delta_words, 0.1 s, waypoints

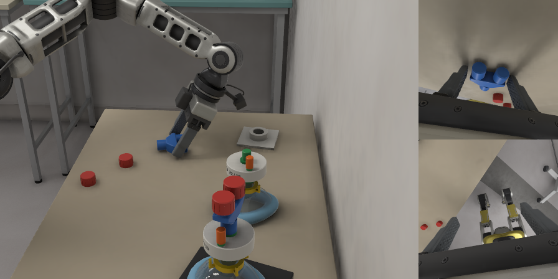R -363 329 591, 0 100 0, -71 0 -70, 110. L -77 587 1023, -50 86 -7, 14 0 -99, 71. Base. Camera 604, -1 50 87, 100 1 0

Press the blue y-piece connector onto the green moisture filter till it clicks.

R right 0 L right 0 ccw 1 close 22 B500500500
